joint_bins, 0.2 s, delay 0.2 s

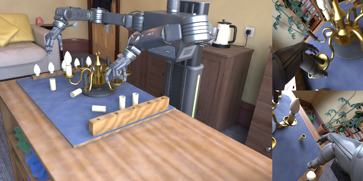R joints 93 78 -85 101 90 -60 3, 526 -377 183, 0 0 -100, 94 34 -1, 73, tips 13 -4 104, 20 82 105, 5 82 105, -9 34 56, -18 33 50. L joints 106 30 -112 129 53 -67 93, 432 14 114, -1 -2 -100, -95 32 0, 67, tips 12 1 104, 20 -79 105, 5 -79 105, -8 -34 54, -18 -33 47. Torso joints 639. Base. Camera 1094 820 521, -64 -65 -40, -73 69 4

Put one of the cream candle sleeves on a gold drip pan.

128 128 128 127 128 128 128 231 128 128 128 128 128 128 128 128 128 128 128 128 128 128 128 136 121 135 106 155 139 92 128 128 125 128 128 129 128 128 130 128 128 128 128 128 128 128 127 128 128 128
